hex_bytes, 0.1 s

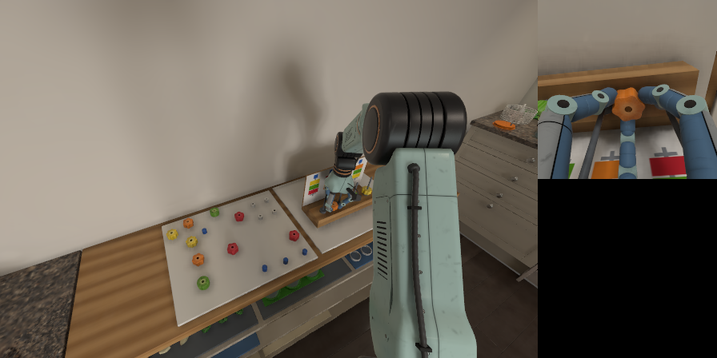R 236 593 573, 0 100 -1, -99 0 17, 28, tips 0 -21 146, 20 11 146, -20 12 146. Base. Head -27 39. Camera 662, 0 63 77, 100 0 0

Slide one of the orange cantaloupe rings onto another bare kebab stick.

802801749800800800E76800800800800800800800800800800800800800800
